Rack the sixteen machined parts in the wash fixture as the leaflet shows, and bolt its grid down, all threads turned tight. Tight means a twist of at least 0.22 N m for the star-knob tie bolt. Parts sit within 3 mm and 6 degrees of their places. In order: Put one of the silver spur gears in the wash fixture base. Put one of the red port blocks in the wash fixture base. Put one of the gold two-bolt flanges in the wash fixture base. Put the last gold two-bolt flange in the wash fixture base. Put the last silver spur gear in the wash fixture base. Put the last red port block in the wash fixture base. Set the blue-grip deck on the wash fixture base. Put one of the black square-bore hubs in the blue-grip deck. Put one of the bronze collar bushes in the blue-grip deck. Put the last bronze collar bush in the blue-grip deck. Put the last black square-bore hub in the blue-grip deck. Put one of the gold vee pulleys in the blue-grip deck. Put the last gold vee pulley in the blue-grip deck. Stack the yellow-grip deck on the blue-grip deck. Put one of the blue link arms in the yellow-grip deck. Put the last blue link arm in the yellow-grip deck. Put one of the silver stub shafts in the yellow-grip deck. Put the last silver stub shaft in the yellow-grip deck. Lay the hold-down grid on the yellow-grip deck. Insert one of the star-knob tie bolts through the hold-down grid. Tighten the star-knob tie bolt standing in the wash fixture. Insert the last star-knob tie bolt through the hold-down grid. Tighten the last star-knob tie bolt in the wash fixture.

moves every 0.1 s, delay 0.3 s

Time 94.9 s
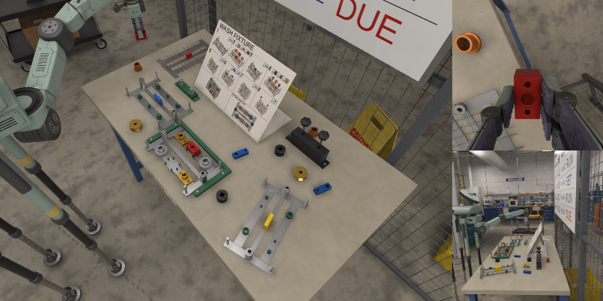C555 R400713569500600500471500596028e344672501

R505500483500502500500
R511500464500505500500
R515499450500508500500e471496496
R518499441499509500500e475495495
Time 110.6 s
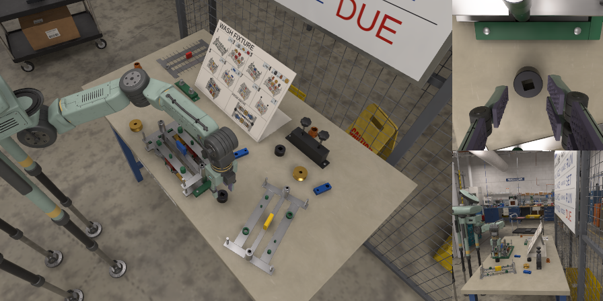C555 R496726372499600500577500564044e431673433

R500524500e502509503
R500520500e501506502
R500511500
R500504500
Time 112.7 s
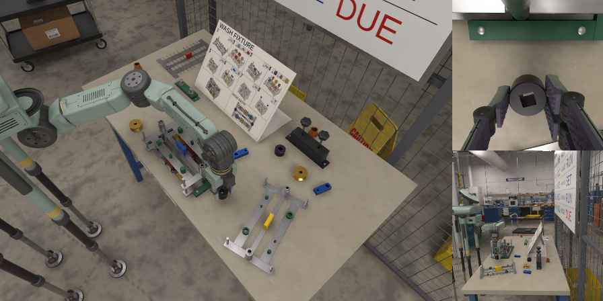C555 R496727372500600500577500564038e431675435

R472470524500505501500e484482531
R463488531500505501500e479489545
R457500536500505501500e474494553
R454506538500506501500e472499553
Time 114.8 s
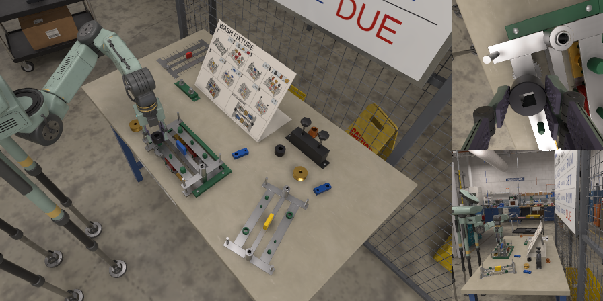C555 R439716419500600501591500540038e384668490

R500505500
R500505500
R500505500
R500505500
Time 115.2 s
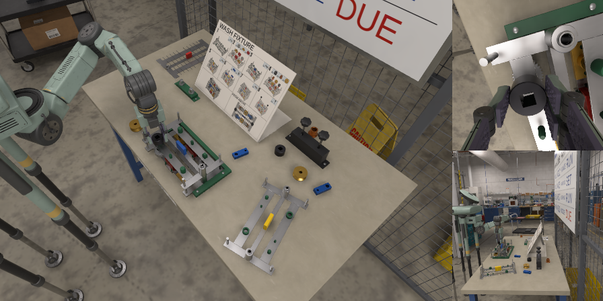C555 R439718419500600500591500540038e384670491

R500505500
R500505500
R500503500
R499501500
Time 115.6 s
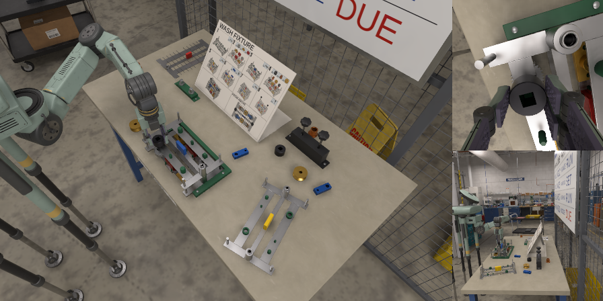C555 R439721419500600500591500540038e384671491

hold
hold
hold
R500501500500500500513
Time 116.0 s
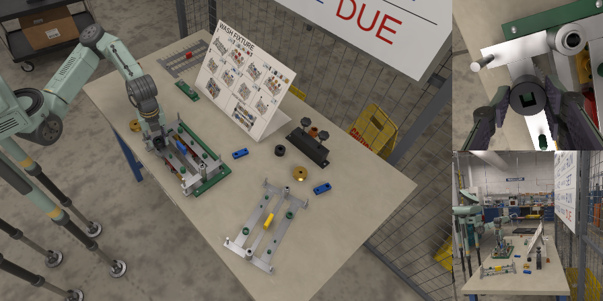C555 R439723419500600500591500540038e384672491

hold
hold
hold
hold
hold
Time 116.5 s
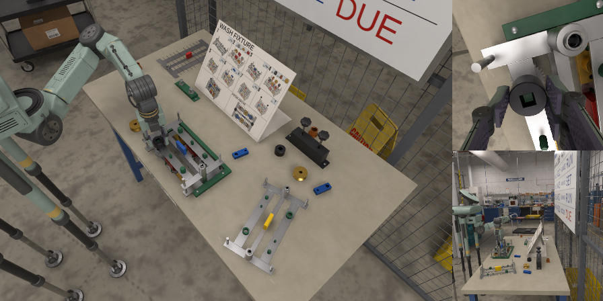C555 R439723419500600500591500540043e384672492

R500492500
R500475501e497486497
R497465509e490484499
R492466523e479491506
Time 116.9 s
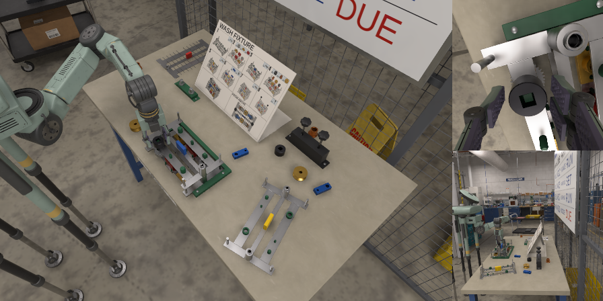C555 R439723419500600500591500540052e384672492

R487476538e468500513
R482489552e456508518
R479501560e443505517
R479507562e440504513
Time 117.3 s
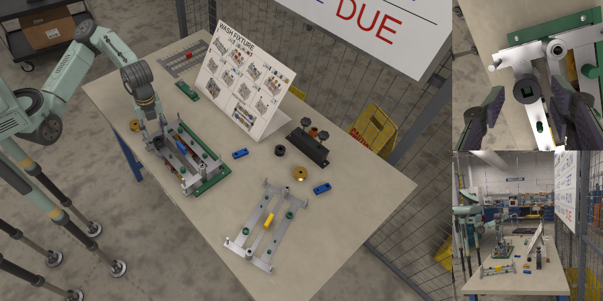C555 R437710424501600500591499540052e379667492

R479508561e443498505
R478509562501500501500e446502503
R478508562e450502499
R478508563e454500496
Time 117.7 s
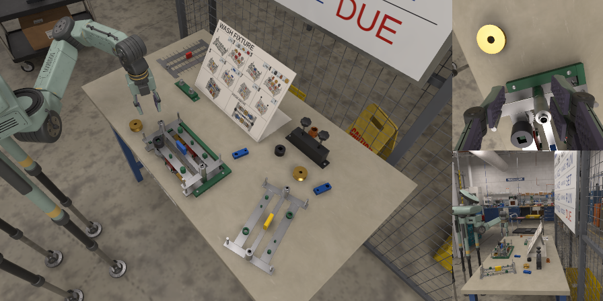C555 R428709449501600499591500540052e356670499

R478508562e462505496
R478508562e469511497
R479509562e472502494
R479509563e477497493
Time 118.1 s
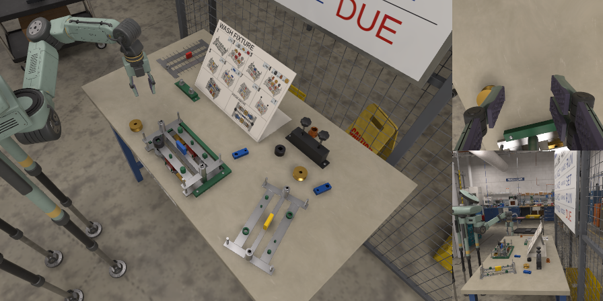C555 R419712476500600499592500540052e333670499

R479507561e484503496
R478508563e489509499
R479509562e494510501
R479510562e498510502
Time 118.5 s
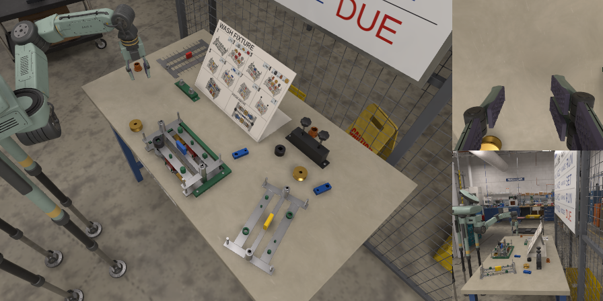C555 R409716504500600499592500540052e321672497

R483513552e502509503
R489517535e503509503
R494515520
R499508507
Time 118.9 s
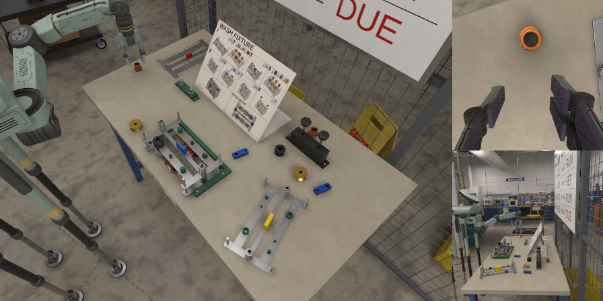C555 R399720531500600499591500540052e318677497

hold
hold
R501500500
hold
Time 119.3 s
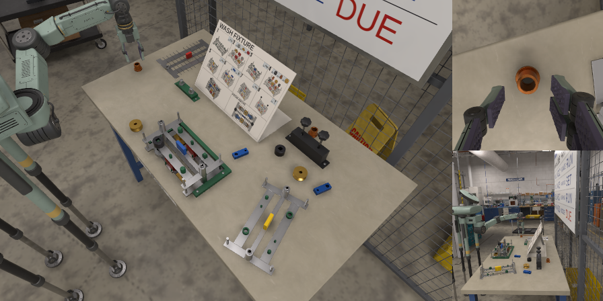C555 R396725542500600499591500540052e318680498

R500501500500500500493
R499510500
R498521499
R499525499
R499523500e496509500
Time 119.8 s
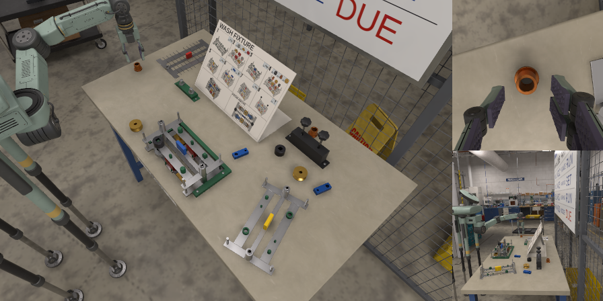C555 R396725542500600500591500540051e318680498

R500513500
hold
hold
hold
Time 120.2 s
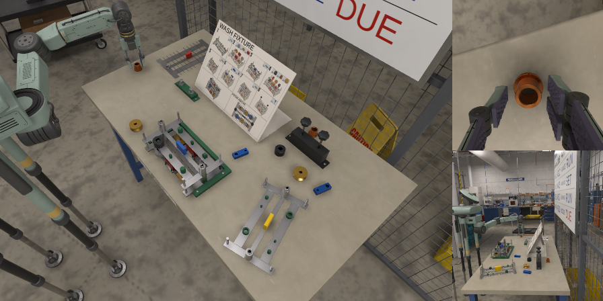C555 R395735541500600500591500540045e317685498

R500500500500500500474
hold
hold
hold
hold
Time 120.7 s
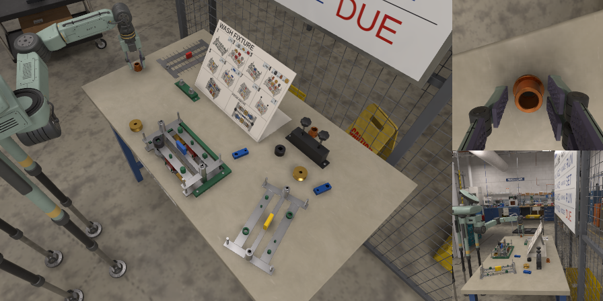C555 R395736541500600500591500540042e317685498

hold
hold
hold
R502494498
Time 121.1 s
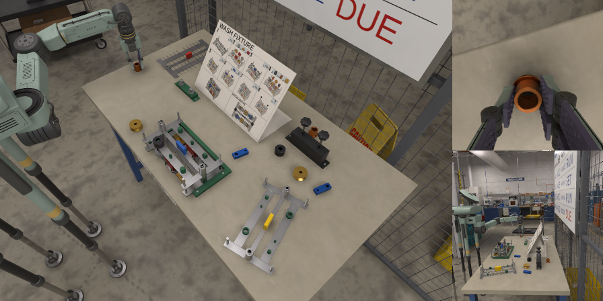C555 R395736541500600500591500540027e317685498

R505483493
R511475481
R520476464e505485499
R526481453e509485500
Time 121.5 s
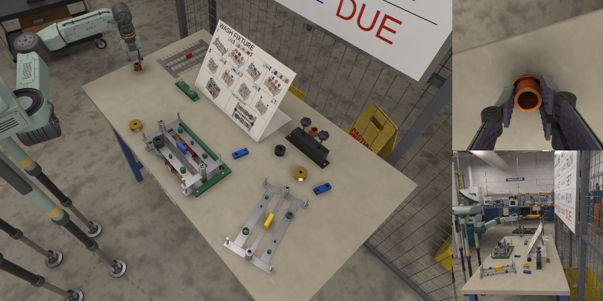C555 R396734541500600500591500540027e317685498

R529484449e512487501
R530486449e516488502
R531486447e521489503
R530487448e524490503
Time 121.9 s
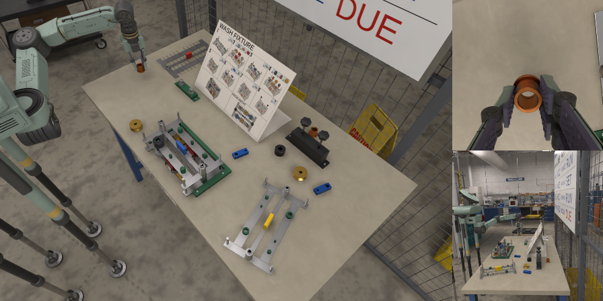C555 R405725524500600501591500540027e319679498

R530487447e527488502
R530486448e530486501
R529487449e533484499
R530487449e535485498
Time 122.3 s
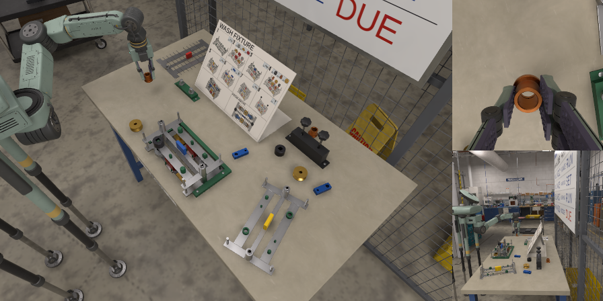C555 R419719501500600501591500540027e328674499

R531486447e539485496
R530487449e540485493
R530487449e542485490
R530488448e545489489
